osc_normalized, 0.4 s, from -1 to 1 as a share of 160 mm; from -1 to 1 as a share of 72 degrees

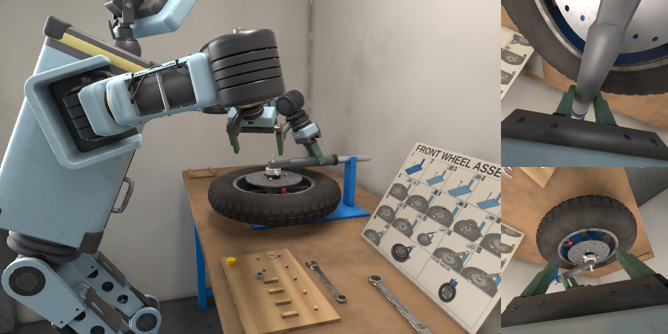R 420 -94 261, 27 44 -86, -85 52 0, 110. L 667 58 176, 41 -19 -89, 2 98 -20, 33. Base. Camera 158 -994 449, 25 94 -25, 97 -26 -2

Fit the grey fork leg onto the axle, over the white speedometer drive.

[0.000, 0.000, 0.000, 0.000, 0.000, 0.000, -0.99, 0.004, -0.002, -0.015, 0.000, 0.004, 0.000, 0.04, 0.000, 0.000, 0.000]
